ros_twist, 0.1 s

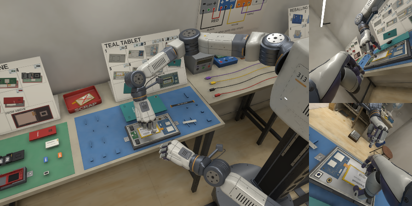R 552 -302 39, -3 -3 -100, 0 100 -3, 39, tips 15 10 116, 15 84 117, 6 43 73, -10 42 62, -22 41 56. L 549 -147 53, 35 -55 -76, -41 65 -65, 0, tips 21 -44 80, 17 -48 125, 6 -43 74, -10 -41 66, -22 -39 60. Base. Camera 768 273 772, -28 -67 -69, -92 39 0

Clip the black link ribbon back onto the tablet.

right_twist: {linear: {x: 0.002, y: 0.001, z: 0.015}, angular: {x: 0.10, y: -0.03, z: -0.05}}
right_gripper: {position: 0.039}
right_thumb: {thumb_x: 0.000, thumb_y: 0.000, thumb_z: 0.000}
right_index: {index_x: 0.000, index_y: 0.000, index_z: 0.000}
right_middle: {middle_x: 0.000, middle_y: -0.001, middle_z: 0.013}
right_ring: {ring_x: 0.000, ring_y: 0.000, ring_z: 0.000}
right_little: {little_x: 0.000, little_y: 0.000, little_z: 0.000}
left_twist: {linear: {x: 0.000, y: 0.000, z: 0.000}, angular: {x: 0.00, y: 0.00, z: 0.00}}
left_gripper: {position: 0.000}
left_thumb: {thumb_x: 0.000, thumb_y: 0.000, thumb_z: 0.000}
left_index: {index_x: 0.000, index_y: 0.000, index_z: 0.000}
left_middle: {middle_x: 0.000, middle_y: 0.000, middle_z: 0.000}
left_ring: {ring_x: 0.000, ring_y: 0.000, ring_z: 0.000}
left_little: {little_x: 0.000, little_y: 0.000, little_z: 0.000}
cmd_vel: {linear: {x: 0.000, y: 0.000}, angular: {z: 0.00}}
